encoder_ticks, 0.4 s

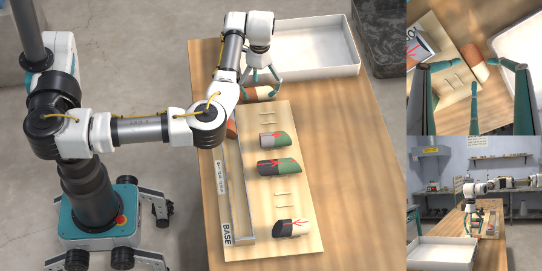R joints 94 3 -88 82 88 -89 45, 608 150 858, 0 5 -100, 84 55 2, 74, tips 0 -44 200, 37 22 199, -37 21 199. Torso joints 268. Camera 470 -1030 2228, -3 59 -80, 100 -3 -6
3117,2087,1050,2985,3048,1034,2565,74,0,-44,200,37,22,199,-37,21,199,268

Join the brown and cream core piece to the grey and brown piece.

3088,2082,1034,2976,3021,1056,2562,56,0,-38,199,31,18,198,-31,18,199,268
